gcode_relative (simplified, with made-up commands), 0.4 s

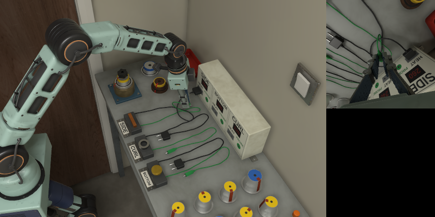R 592 263 81, 20 3 -98, 28 96 9, 12. Camera 386 -609 1083, 9 64 -76, 99 -14 0

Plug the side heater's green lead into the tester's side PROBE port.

G91 G1 X43.3 Y15.8 Z-12.9 A-6.7 B-5.9 C27.2 S0.0
